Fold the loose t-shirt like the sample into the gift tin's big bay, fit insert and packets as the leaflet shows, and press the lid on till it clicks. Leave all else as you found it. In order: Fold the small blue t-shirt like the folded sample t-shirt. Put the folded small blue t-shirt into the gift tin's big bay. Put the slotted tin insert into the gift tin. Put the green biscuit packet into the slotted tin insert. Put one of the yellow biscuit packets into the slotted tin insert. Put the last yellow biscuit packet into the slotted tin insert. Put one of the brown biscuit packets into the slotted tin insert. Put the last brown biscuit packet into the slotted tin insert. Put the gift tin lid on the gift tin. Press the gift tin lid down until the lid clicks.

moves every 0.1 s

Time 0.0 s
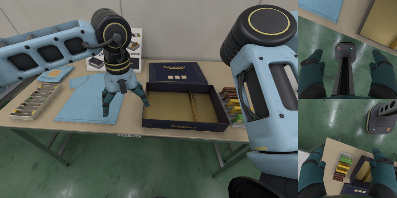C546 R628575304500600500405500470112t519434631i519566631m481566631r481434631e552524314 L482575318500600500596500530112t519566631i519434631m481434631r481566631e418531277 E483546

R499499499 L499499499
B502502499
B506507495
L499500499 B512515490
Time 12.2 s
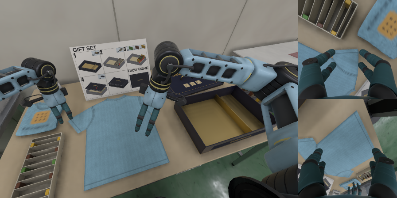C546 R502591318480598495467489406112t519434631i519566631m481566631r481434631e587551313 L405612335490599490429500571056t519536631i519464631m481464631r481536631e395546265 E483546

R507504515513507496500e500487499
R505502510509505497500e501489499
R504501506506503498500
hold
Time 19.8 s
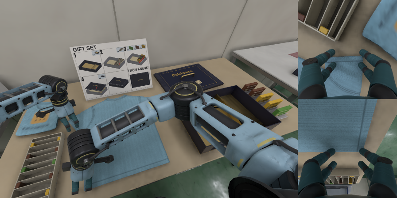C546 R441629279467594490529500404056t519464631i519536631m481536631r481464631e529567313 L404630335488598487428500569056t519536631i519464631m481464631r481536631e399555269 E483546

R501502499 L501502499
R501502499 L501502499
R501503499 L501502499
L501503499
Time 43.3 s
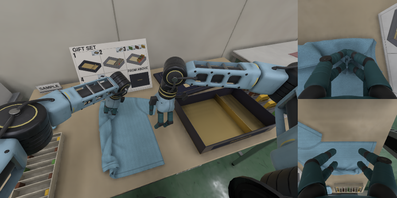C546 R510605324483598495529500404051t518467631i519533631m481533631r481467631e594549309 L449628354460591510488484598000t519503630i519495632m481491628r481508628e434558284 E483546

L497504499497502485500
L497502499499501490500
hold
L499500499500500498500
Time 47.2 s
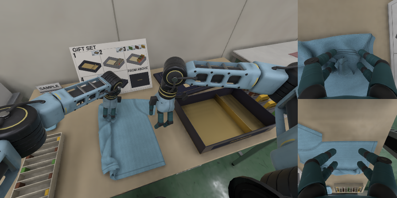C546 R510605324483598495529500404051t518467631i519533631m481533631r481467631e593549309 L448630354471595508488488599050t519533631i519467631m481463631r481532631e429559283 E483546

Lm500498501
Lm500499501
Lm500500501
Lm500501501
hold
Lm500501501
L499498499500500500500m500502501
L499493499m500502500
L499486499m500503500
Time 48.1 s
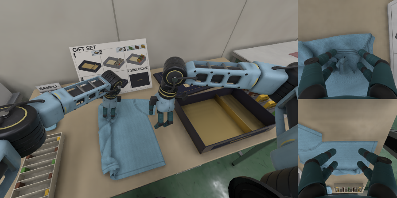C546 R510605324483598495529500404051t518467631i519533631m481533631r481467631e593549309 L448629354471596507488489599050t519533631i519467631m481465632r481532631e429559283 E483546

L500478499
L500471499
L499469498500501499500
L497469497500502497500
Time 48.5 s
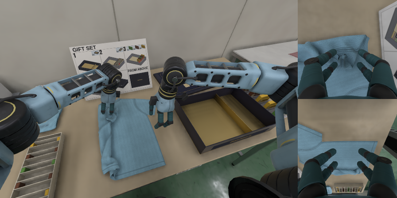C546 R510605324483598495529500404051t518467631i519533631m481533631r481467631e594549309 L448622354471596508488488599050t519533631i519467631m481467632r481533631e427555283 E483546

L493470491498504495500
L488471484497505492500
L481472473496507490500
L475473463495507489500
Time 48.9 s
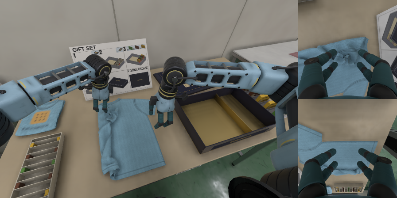C546 R510605324483598495529500404051t518467631i519533631m481533631r481467631e593549308 L445612350479598507492491599050t519533631i519467631m481467632r481533631e417550280 E483546

L470475455495508488500
L468478450495508488500
L468482447494508488500
L469485448494508489500
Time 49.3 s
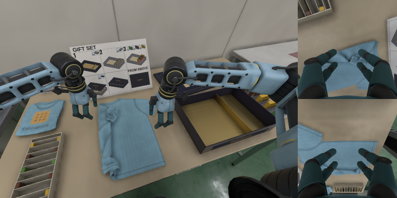C546 R510605324483598495529500404051t518467631i519533631m481533631r481467631e594549309 L436605335493600504501496600050t519533631i519467631m481467632r481533631e398547268 E483546

L473489450495508492500
L476492453497508495500
L479494454498508498500
R501500499 L481495455498508500500
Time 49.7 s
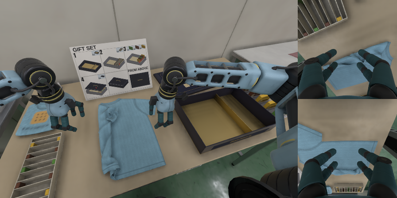C546 R510605324483598495529500404051t518467631i519533631m481533631r481467631e594549309 L427601317500600502511498599050t519533631i519467631m481467632r481533631e386547254 E483546

L483496457498507500500
L485497459499506500500
L487498463499506500500
L489499466499505500500
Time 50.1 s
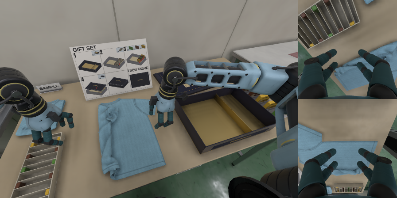C546 R510605324483598495529500404051t518467631i519533631m481533631r481467631e594549309 L422600304500600501518499598050t519533631i519467631m481467632r481533631e379548242 E483546

L491499471499505500500
L492499476
L495499484499502500500
hold
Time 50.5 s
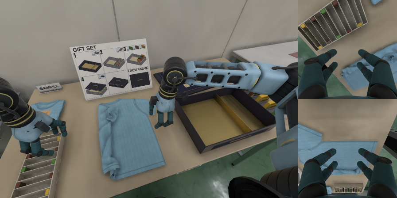C546 R510605324483598495529500404051t518467631i519533631m481533631r481467631e594549309 L420600298500600501522499598050t519533631i519467631m481467632r481533631e377548234 E483546

L500500496
hold
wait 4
L501500500
hold
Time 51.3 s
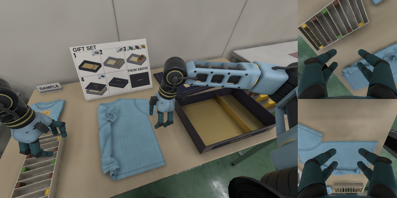C546 R510605324483598495529500404051t518467631i519533631m481533631r481467631e594549309 L420600297500600500522500598050t519533631i519467631m481467632r481533631e377548233 E483546

hold
hold
R504498502500501499500 L504499498500499498500t500499500i500501500
R507497505500503499500i500499500m500499500r500501500 L507500498500497496500m500502500r500499500
R512495509500504498500t500504500i500494500m500494500r500506500 L510501497500495493500t500495499i500507499m500508498r500493499
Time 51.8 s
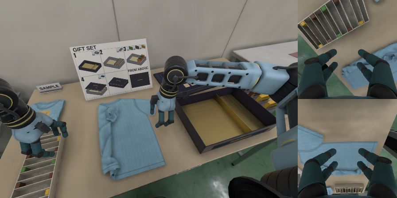C546 R512604326484599495528500404051t518467631i519533631m481533631r481467631e594549309 L421600297502600500520499598049t519532631i519468631m481468632r481532631e377549233 E483546

R515494511500506498500t501500500i500500501m500499500r500501500 L513502496500494492500t500497500i500503500m500503500r500497500
R517494514500507497500t500505499i500493499m500493499r500507499 L516503495500493490500t500492499i500511498m500512498r500489498
R519493516501508497500t501500500i500501500m500501500r500499500 L518505495500492489500t500500501i500501500m500501500r500499500
R521492518501509497500t500500501 L521508494500491487500t500499500
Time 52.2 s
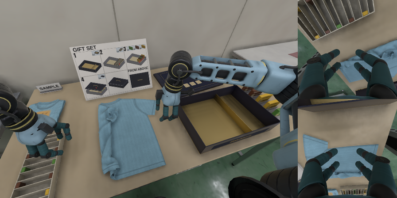C546 R516603330486599496521499402043t519470630i519529631m481528631r481472631e597549307 L425601296512599501513498599036t519527631i519475630m481476631r481525630e376550232 E483546

R523492519501509497500t500499501i500502501 L523510494500490487500t500499500i500500501m500499500r500500501
R525491520500510497500 L526512493500490486500t500498500i500500501m500499501r500500501
R526491521500510496500t500501500i500499500m500499500r500502500 L528514493500489485500t500499500
R526491521500511496500i500499500m500499500r500501500 L529517493500489484500t500494499i500510498m500510498r500490498e499507493
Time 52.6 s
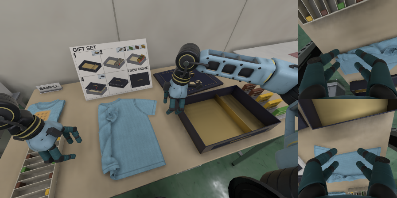C546 R524600337489599498510499401046t519469631i519531631m481531631r481470631e599548305 L434605294527596503501497600036t519526631i519474631m481474631r481526631e376552229 E483546

R526491522500511496500t500502500i500498500 L530519492500488484500t500497500i500504500m500504500r500497500e499506492
R526490522500511496500i500499500 L531520492500489484500t500491498i500514496m500514496r500486496
R527490522501510496500i500499500m500499500r500501500 L532521492500489484500t500499501i500500501m500500501r500500501
R526491521501510496500 L532521492500489485500t500496499i500507498m500506498r500493498
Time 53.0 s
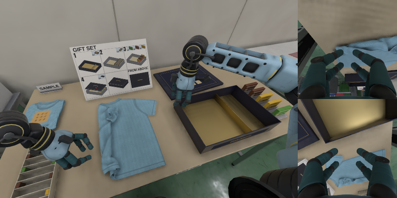C546 R534597345493600499496499400043t519470631i519530631m481530631r481471631e601547303 L446613292545589508486499599021t519520630i519483630m481483630r481518630e375555227 E483546

R525491520501510496500t500501500i500499500 L532522492501489485500t500502501i500495501m500495501r500505501
R523492519500510496500m500499500 L534522492502490486500i500496501m500496501r500504501
R521492518500509496500r500501500 L534524492503491487500
R519493516500508497500i500499500m500499500 L528525493503493489500
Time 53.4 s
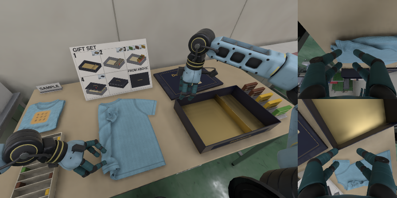C546 R541594351497600499486499401042t519471631i519529631m481529631r481471631e602547303 L456619290555582514476500597025t519521631i519480631m481479631r481521631e375559226 E483546

R517493515501507497500 L520525494503494491500
R515494512501506497500 L510524496502496494500
R512495509501505498500 L504522498
R508497505 L501515499
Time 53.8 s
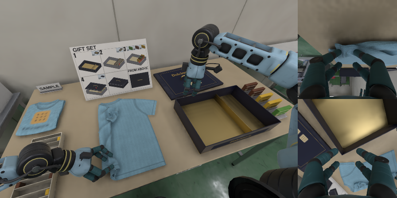C546 R547592356500600500478500402041t519471631i519529631m481529631r481472631e601546303 L461628289561577519471500596027t519521631i519479631m481479631r481522631e376563226 E483546

hold
hold
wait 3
L500500499
L500501499
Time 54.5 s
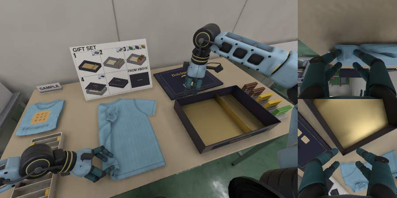C546 R548592357500600500478500403041t519471631i519529631m481529631r481472631e601546303 L461629289561577519471500596027t519521631i519479631m481479631r481522631e376563227 E483546

hold
L500501499
hold
L500501499
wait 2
L501501499
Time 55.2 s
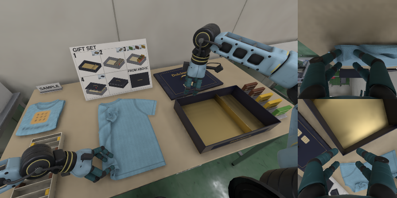C546 R548592357500600500478500403041t519471631i519529631m481529631r481472631e601546303 L461630289561577519471500596027t518522631i519479631m481479631r481522631e376564227 E483546

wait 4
L500501499
hold
hold
Lt500496499i500507498m500507498r500492498
L500501498t500486495i500522491m500522492r500478491
Lt500477490i500534482m500534483r500466482
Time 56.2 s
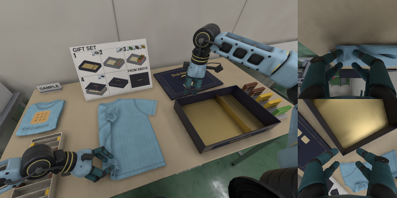C546 R548592357500600500478500403041t519471631i519529631m481529631r481472631e601546303 L461630289561577519471499596023t518520631i519481631m481481630r481519631e376564227 E483546

Lt500478490i500531483m500531483r500469483
Lt500489496i500515493m500515493r500485493
L501501499t500494499i500508498m500507498r500493498
Lt500497500i500503500m500503500r500497500
Lt500499501i500501501m500501501r500500501
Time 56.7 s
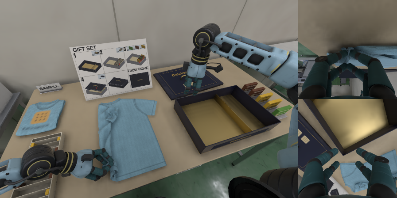C546 R548592357500600500478500403041t519471631i519529631m481529631r481472631e601546303 L461631289561577519471500596001t518511628i519494627m481493628r481506627e376564227 E483546

Lt500500501i500499502m500499501r500501502
L500501499i500498502m500498501r500502502
Lt500501501i500497502m500497501r500503502
hold
Li500497501m500497501r500503501
Lt501502501m500498501
Li500497501m500498501r500502501
Lt501504501i500496501m500497501r500503501
Lt500505501i500495501m500495501r500505501
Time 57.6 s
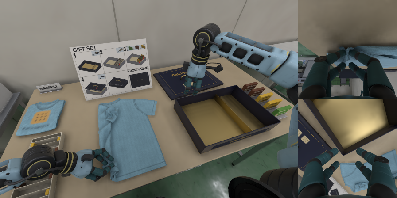C546 R548592357500600500478500403041t519471631i519529631m481529631r481472631e601546303 L461631289561577519471500596006t518511629i519489630m481489630r481511630e376564227 E483546

L500502499t500505502i500495501m500495501r500505501
Lt500501501i500503500m500502500r500497499
L500501499t500494498i500513495m500513495r500486494
Lt501487495i500524489m500524489r500475488
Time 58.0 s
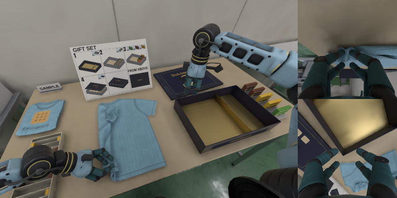C546 R548592357500600500478500403041t519471631i519529631m481529631r481472631e601546303 L461631289561577519471499596009t518512630i519487630m481486630r481513631e376564227 E483546

L501501498t501484492i500526485m500526485r500474485
Lt500479488i500530478m500529479r500471479
R500499499 Lt500479488i500530479m500529480r500472480
L501501498t500477486i500533475m500532476r500469476
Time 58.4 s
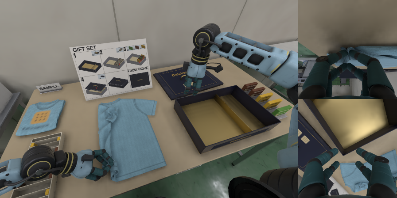C546 R548592357500600500478500403041t519471631i519529631m481529631r481472631e601546303 L461631288561577519471499596000t518510629i519494628m481495628r481504627e376564227 E483546

L501501498t500476485i500533474m500533475r500468475
hold
L500501498
L500502498m500533474
Li500534473
L500501498r500468474
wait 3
L496494497499500501500
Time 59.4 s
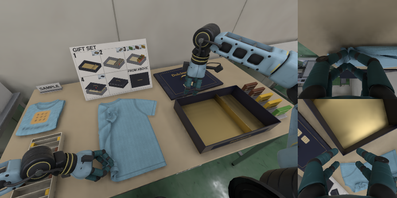C546 R548592357500600500478500403041t519471631i519529631m481529631r481472631e601546303 L461631288561577519471499596000t518510629i519494628m481495628r481504627e376564226 E483546

L492489494499500502500
L487483492498500504500
L484481490497500507500
L483484489497500509500
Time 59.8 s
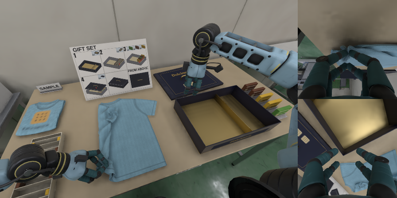C546 R548592357500600500478500403041t519471631i519529631m481529631r481472631e601546303 L457626285557581517471500596000t518509629i519494628m481495628r481504627e375561223 E483546

L483488488496501511500
L484493488496500512500
L485495488496500513500
L487497489496500513500
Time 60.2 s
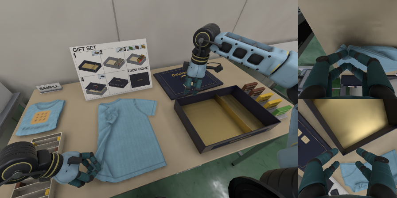C546 R548592357500600500478500403041t519471631i519529631m481529631r481472631e601546303 L452624282547587514470500596000t518509629i519494628m481495628r481504627e375559220 E483546

L490497490496501512500
L493498492496501510500
L495499494497500509500
L497499496
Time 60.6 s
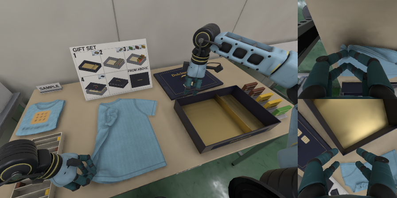C546 R548592357500600500478500403041t519471631i519529631m481529631r481472631e601546303 L448623279536593510471501596000t518509629i519494628m481495628r481504627e375558221 E483546

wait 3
L500500499
hold
hold
L501502498499500502500
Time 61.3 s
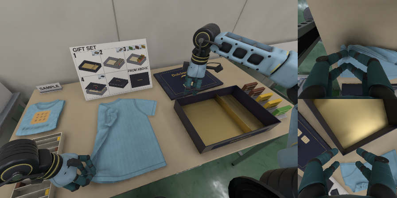C546 R548592357500600500478500403041t519471631i519529631m481529631r481472631e601546303 L448623279533594510471500596000t518509629i519494628m481495628r481504627e375558222 E483546

L501504498499500504500
L501507498498501506500
L502508498498501507500
L502508498498501509500
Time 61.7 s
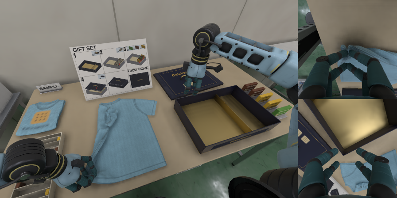C546 R548592357500600500478500403041t519471631i519529631m481529631r481472631e601546303 L448625278527596507471501596000t518509629i519494628m481495628r481504627e375559226 E483546

L503507498498500510500
L503506498497500511500
L503505499496500513500
L506503499495500515500e513499543
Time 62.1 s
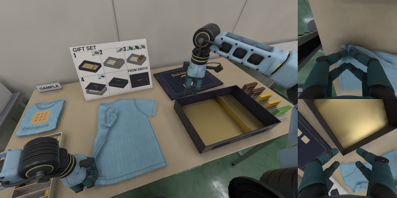C546 R548592357500600500478500403041t519471631i519529631m481529631r481472631e601546303 L449628278514599504471501596000t518509629i519494628m481495628r481504627e377560234 E483546

L509500500495500518500e520500552
L513499502494500520500e526499559
L515498503494500522500
L517498504493500523500
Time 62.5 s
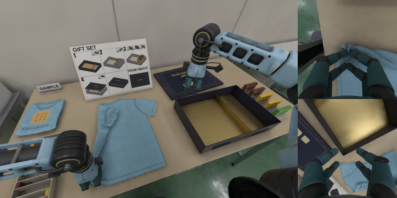C546 R548592357500600500478500403041t519471631i519529631m481529631r481472631e601546303 L453627279491600497471501596000t518509629i519494628m481495628r481504627e385560252 E483546

L518498504493500523500
L519499503493500523500
L518499503494500522500e553496546
L517500502494500521500e556489541
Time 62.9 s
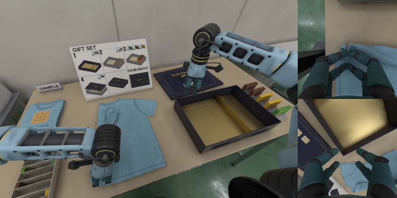C546 R548592357500600500478500403041t519471631i519529631m481529631r481472631e601546303 L458627280466593489471501596000t518509629i519494628m481495628r481504627e401561270 E483546

L516500503494501521500e555485535
L515500503494501521500e558484530
L515500503494500520500e558487524
L514500502495500519500e554489518
